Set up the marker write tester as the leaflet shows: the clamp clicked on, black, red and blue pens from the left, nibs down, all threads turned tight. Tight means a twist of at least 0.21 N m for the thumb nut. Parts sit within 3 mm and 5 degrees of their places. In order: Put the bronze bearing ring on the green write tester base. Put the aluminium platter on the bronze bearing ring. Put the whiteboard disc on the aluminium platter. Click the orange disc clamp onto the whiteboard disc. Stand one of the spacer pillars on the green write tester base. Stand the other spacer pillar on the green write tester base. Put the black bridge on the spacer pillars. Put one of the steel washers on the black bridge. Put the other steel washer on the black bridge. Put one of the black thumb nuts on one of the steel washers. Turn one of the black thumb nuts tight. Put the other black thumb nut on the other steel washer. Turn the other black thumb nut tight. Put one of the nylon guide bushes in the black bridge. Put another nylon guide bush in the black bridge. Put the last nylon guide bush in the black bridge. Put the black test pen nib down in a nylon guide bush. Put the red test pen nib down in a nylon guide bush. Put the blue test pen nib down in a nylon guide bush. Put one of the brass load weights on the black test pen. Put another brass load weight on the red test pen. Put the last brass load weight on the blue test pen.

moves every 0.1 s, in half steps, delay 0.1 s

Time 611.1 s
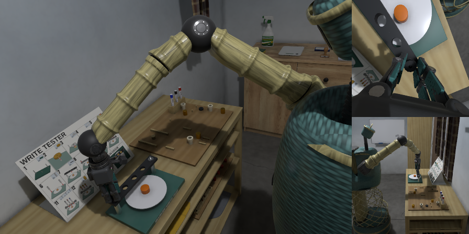C532 R422669401501600500507500400027e512551449

R497500495500604500500
R497500495500604500500e508472432
R497500495502600501500e505482448
R497500495502594501500e503490466
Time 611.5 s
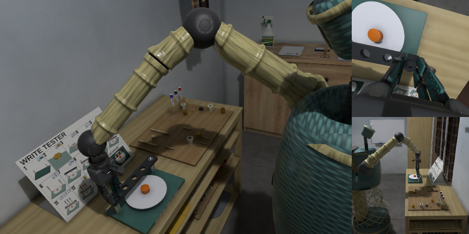C532 R422669401501600500435500424027e514544436

R497500495500590500500e501496482
R497500495500590500500e501500496
R497500495500590500500e499502504
R499500496500590500500e498502506
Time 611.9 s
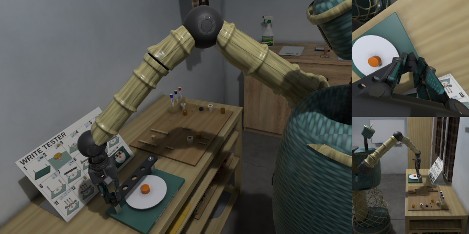C532 R421669401500600501401500484027e514543431

R499500496500586500500e501500498
R499500496498568499500e501500498
R499500496498544499500e498504508
R499500496500522500500
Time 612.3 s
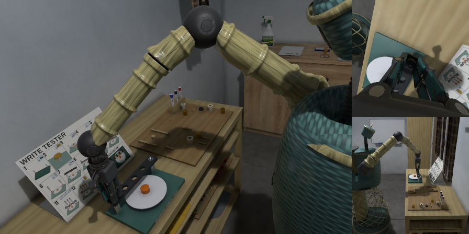C532 R421669401500600501412500547027e514543432

hold
hold
R501500498500500500500
hold
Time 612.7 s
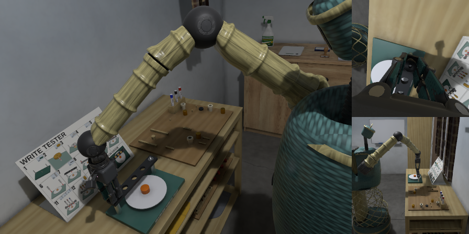C532 R421669401500600501415500553027e514543432

hold
hold
R500500500
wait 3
R501500498500476500510
R499500498498452499508
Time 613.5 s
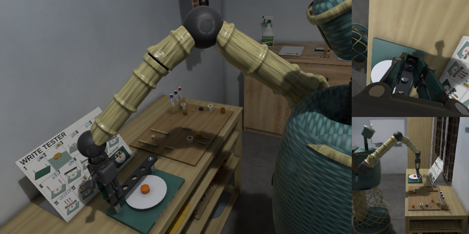C532 R421669401500600501414500551027e514543432

R499500498498426499500e494520554
R500500500499406502500
R501500502499400502500e493530566
R502500501500398500500
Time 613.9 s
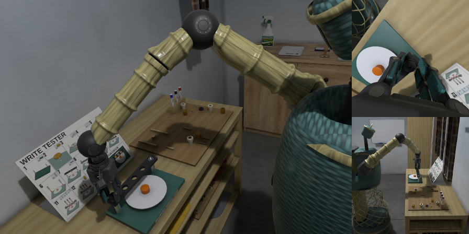C532 R421669400500600500401500484035e513548445

R499500502500396500500e490540561
R500500500500396500500
R500500500500398500500e492542554
R500500500500398500500
